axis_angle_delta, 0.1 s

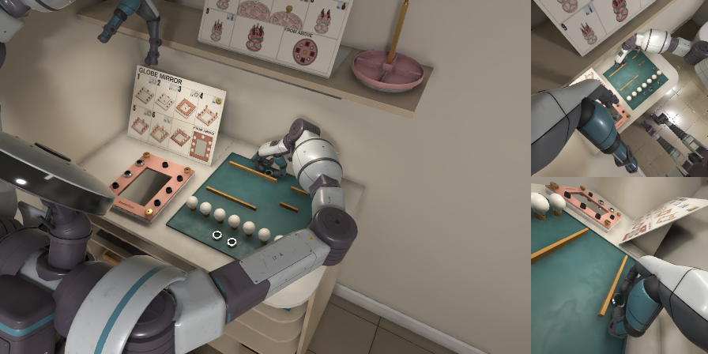R 870 -114 16, 0 0 -100, 4 100 0, 24, tips 24 27 134, 25 89 136, 8 55 93. L 574 154 588, -68 0 -74, -71 27 65, 119, tips 21 14 152, 30 -130 154, 6 -130 154. Base. Camera -89 -512 1017, 65 28 -70, 42 -91 3

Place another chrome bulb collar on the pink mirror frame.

right position: 0.0 0.0 -0.4; rotation: -0.13 -0.96 0.25 0.1; gripper: 1.2; thumb: 0.0 0.9 0.0; index: 0.1 -0.9 0.0; middle: 0.0 0.0 -0.1
left position: 0.0 0.0 0.0
base: 0.0 0.0 0.0
